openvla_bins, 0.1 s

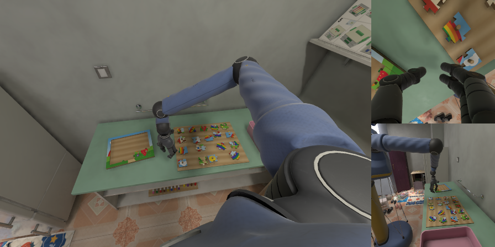R -124 193 967, -1 69 72, 82 42 -39, 32, tips 0 -28 176, 15 27 178, -15 26 178. Base. Head -31 45. Camera 902, 0 -70 -71

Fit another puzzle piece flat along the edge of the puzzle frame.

144 130 126 127 109 107 54 128 128 128 128 128 128 128 128 128 128 128 128 128 128
